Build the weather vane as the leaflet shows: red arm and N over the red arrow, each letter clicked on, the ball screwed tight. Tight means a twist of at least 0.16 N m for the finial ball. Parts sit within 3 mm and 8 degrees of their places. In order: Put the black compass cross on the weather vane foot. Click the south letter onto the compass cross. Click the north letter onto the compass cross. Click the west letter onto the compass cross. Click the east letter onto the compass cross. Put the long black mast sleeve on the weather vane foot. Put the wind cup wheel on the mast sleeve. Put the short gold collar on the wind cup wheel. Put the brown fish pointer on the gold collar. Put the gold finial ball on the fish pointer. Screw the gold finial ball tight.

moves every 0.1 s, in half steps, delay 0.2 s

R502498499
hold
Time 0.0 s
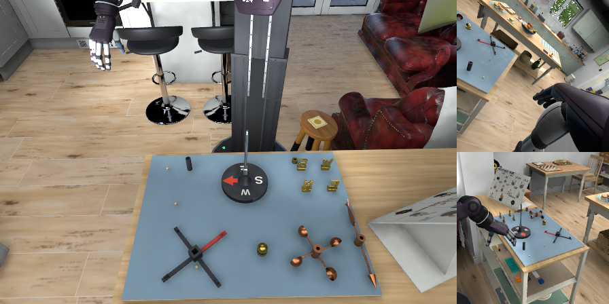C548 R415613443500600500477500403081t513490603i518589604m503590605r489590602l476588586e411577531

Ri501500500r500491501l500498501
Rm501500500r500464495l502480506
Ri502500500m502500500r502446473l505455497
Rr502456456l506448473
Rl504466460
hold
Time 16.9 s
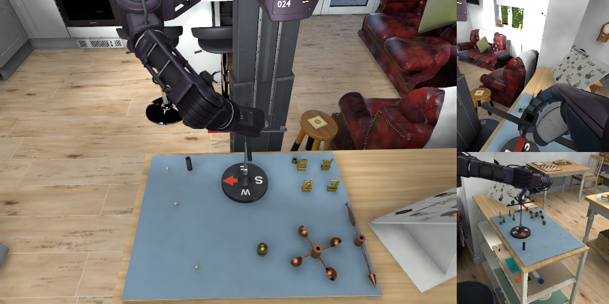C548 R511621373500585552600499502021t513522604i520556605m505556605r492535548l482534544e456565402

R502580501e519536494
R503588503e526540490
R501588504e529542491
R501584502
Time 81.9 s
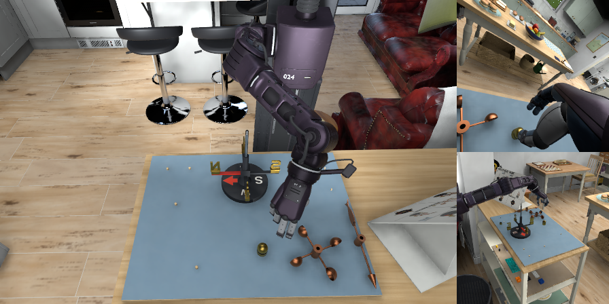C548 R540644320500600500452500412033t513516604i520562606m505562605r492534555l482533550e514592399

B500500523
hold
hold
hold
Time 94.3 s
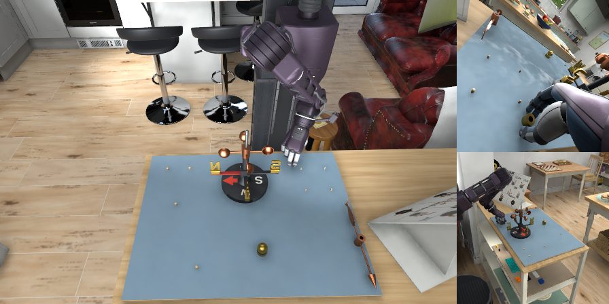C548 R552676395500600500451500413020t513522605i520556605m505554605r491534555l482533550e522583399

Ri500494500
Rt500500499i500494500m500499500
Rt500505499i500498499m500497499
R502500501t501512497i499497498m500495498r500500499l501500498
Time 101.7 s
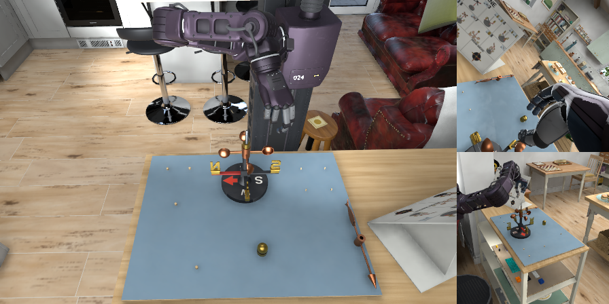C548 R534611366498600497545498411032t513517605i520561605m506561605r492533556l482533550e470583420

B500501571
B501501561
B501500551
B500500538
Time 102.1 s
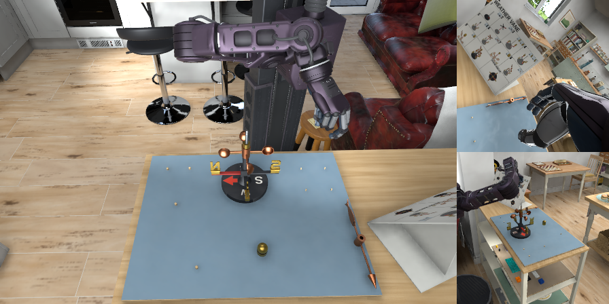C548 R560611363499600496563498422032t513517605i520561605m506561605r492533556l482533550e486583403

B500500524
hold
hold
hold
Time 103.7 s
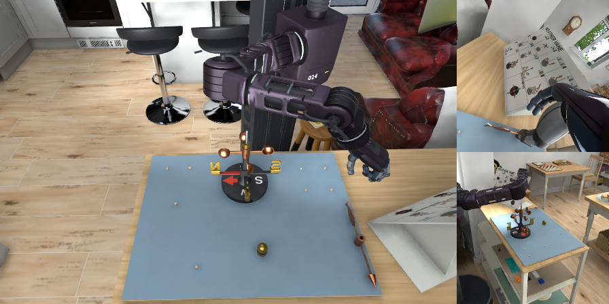C548 R577637344500600499598499480032t513517605i520561605m506561605r492533556l482533550e502598385

R518584440500442500500e602552459
R517578445500450500500
R514562456498464501500
R510542470498476501500
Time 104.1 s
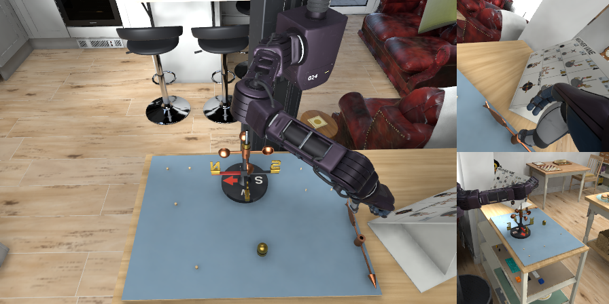C548 R580655332500600501598499522032t513517605i520561605m506561605r492533556l482533550e523609376

R504518484
hold
R499498502
hold
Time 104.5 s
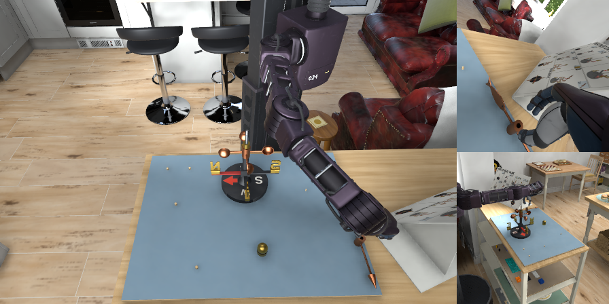C548 R582662326500600501593499536032t513517605i520561605m506561605r492533556l482533550e534614374

hold
R501498502
R501510502
R501530502
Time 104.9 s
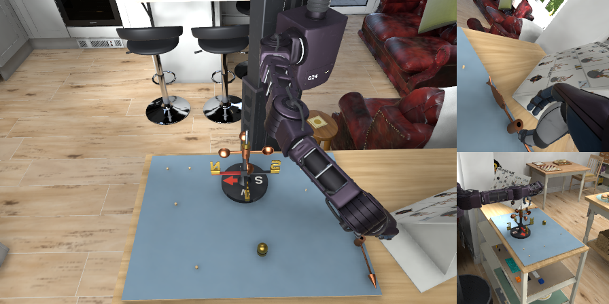C548 R582662326500600500593500536032t513517605i520561605m506561605r492533556l482533550e534614374

R503542503
R503542503
R501530504
hold
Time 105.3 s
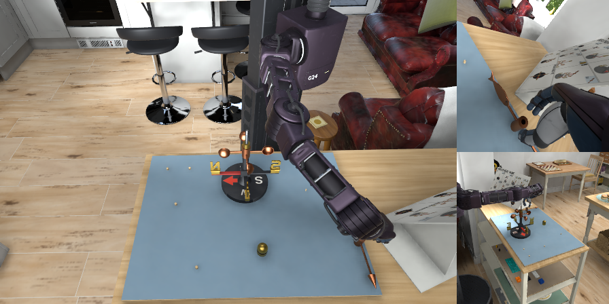C548 R582670326500600501593500536032t513517605i520561605m506561605r492533556l482533550e535618375

hold
hold
Rt500505500i500495500m500495500
hold
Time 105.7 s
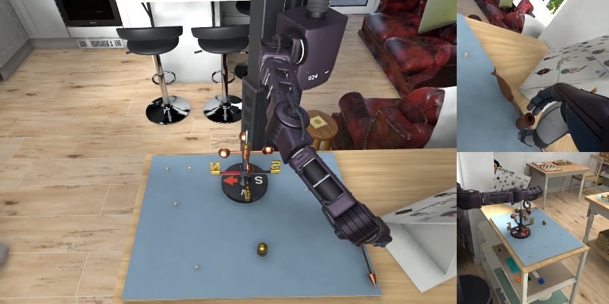C548 R582672326500600500593500536032t513517605i520561605m506561605r492533556l482533550e535619375

Rt500505500i500495500m500495500
Rt500505500i500495500m500495500
Rt500504500i500495500m500495500
Rt500504500i500495500m500495500
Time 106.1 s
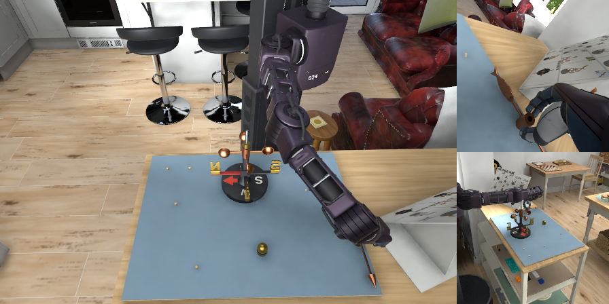C548 R582672326500600500593500536020t513523605i520555605m506555605r492533556l482533550e535619375

Rt500504500i500495500m500495500
Rt500500499i499500500m500497500
R501500502t500507498i499497499m499497499r500500499l500500499
Rt501514496i498494498m499495497r500500498l500500498
R501496502i499493498r500500497
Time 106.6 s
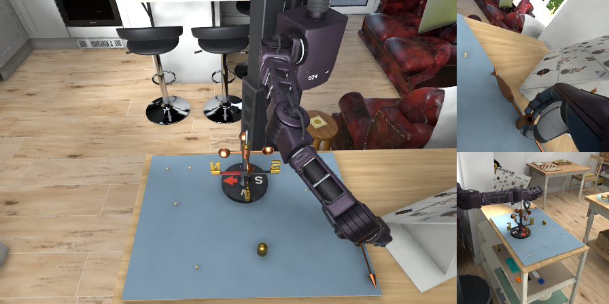C548 R582672326500600500593500536014t513525604i520552606m505551606r492533555l482533550e535619375

R501482504500502500500i499492497m500495497l501500498
R501460504498506501500r500500497l501500498
R503432510498522501500e449450503
R508408520500538500500m500494498r500500498l500500498e426432510
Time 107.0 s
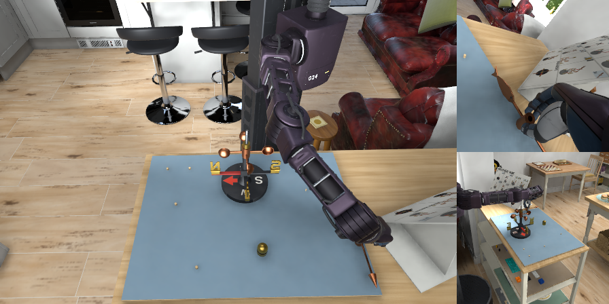C548 R582669326500600500594500534012t513527604i520552605m505551605r492533553l483533547e533617375

R516398539500556500500t502514495i498492497m500493497r500500498l500500498e412424518
R527398556500566500500t502516494i498491497r500500498e411420531
R535414573500572500500t502517494m500492497r500500498l500500498e431420533
R539430582501572498500i498490497e456418534
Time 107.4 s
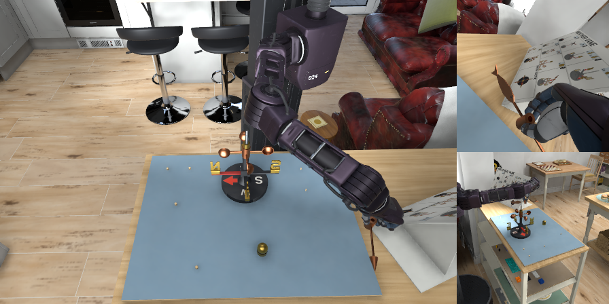C548 R586647334499600499600501493011t513527604i520552605m505550605r492533550l482533545e517602378

R543444587501572498500r499501498l500501499
R543454587501572498500l500501499
R545460587502572499500e525426526
R546462582502574499500e540446515
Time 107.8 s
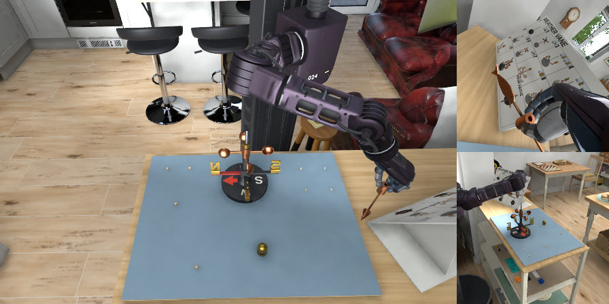C548 R593638348499600499587500451011t513527604i520552605m505550605r492534548l482534544e512584385

R548460577500574500500e561446515
R550458575499574498500m499492496r500501499l500501499e583434525
R555456578500574500500e601424538
R558454576502574499500e617422555
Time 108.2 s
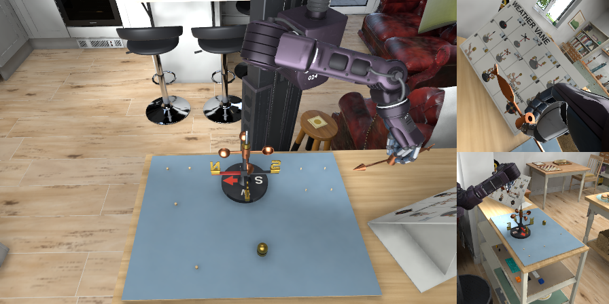C548 R603630364500600500551500414011t513527604i520552605m505550605r491534548l482535543e524571389

R566448574500574500500e627422577
R569444571500572500500r500502500e631432594
R574442572500568500500e629446609
R573444570500562500500e620466614
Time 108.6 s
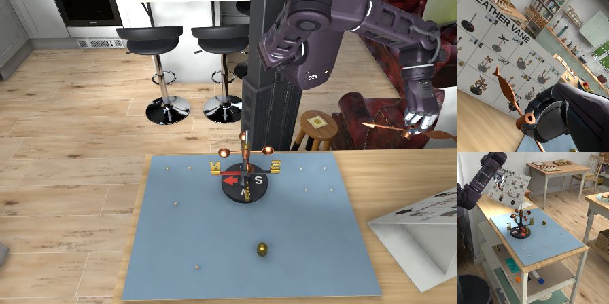C548 R615620379500600500502500400011t513527604i520552605m505550605r492535547l482535542e549556404

R562454559500548500500e599480606
R544466543500530500500e571490589
R521480521500514500500e538494556
R506492507
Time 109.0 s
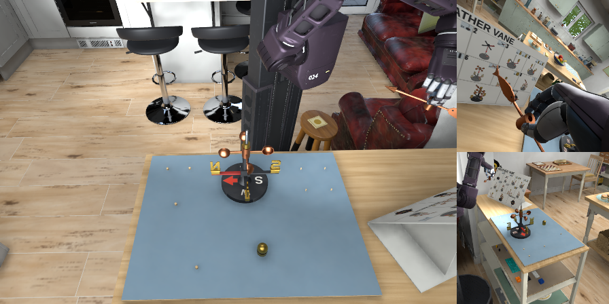C548 R629610391500600500466500406011t513527604i520552605m504550605r492537547l482535542e570551425

hold
hold
hold
hold
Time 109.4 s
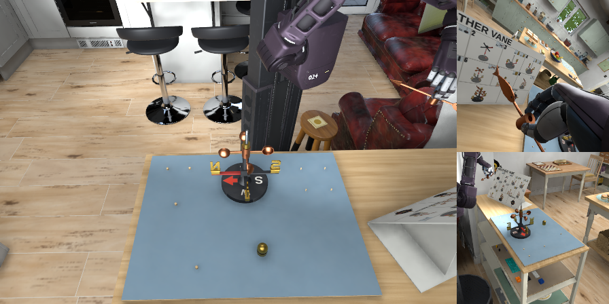C548 R629610391500600500466500406011t513527604i520552605m504550605r492537547l482535542e572551428

hold
Rt500516494 B500499495
B500497485
B499494473
B499492462
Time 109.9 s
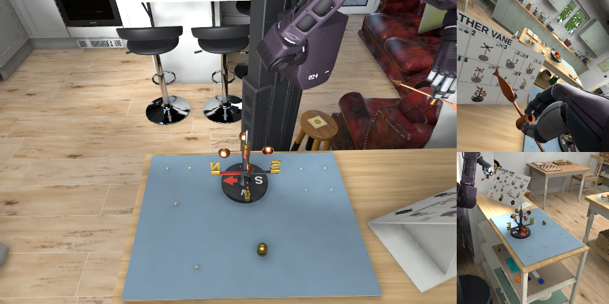C548 R628610390499600500465500406011t512527604i520551605m504550605r492537547l482535542e570551427

B499490451
B499489442
B498487435
B498485428
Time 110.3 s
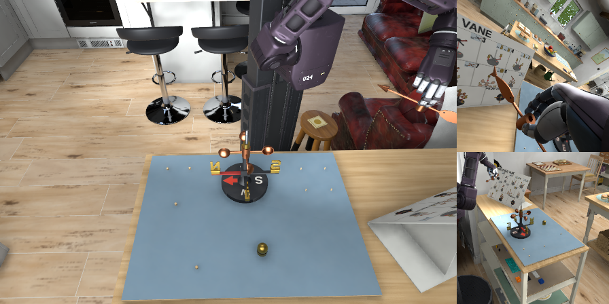C548 R613610382500600500454500411011t511527604i520551605m504550605r492537547l482535542e559551425

B498484422
B498484418
B497483417
B497483416
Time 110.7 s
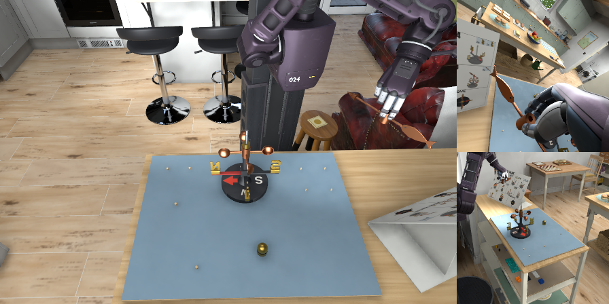C548 R579610371500600500434500425011t511527604i520551605m504550605r492537547l482535542e539551426

Rt503516494i498490496 B498484420
B498485422
B498485427
B498486434
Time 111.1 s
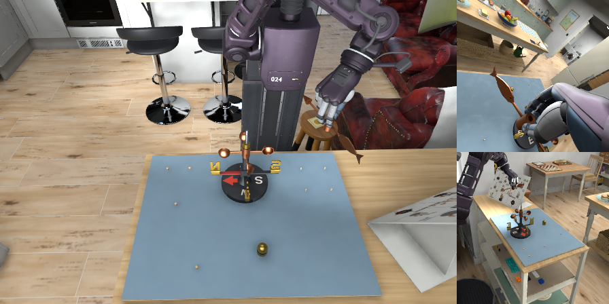C548 R549610368500600500420500440011t512527604i520551605m504550605r492537547l482535542e519551431

R503498503 B499488440
B499490449
B499492459
B499494470
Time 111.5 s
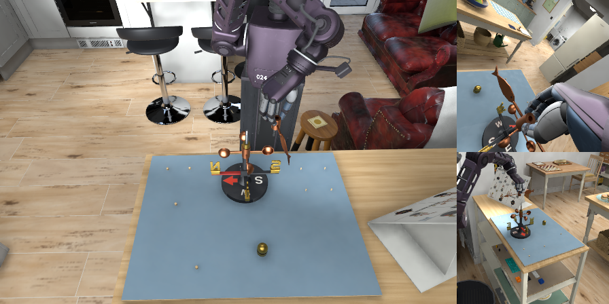C548 R519610371500600500410500457011t512527604i520551605m504550605r492537547l482535542e505551437

B500496482
hold
hold
hold
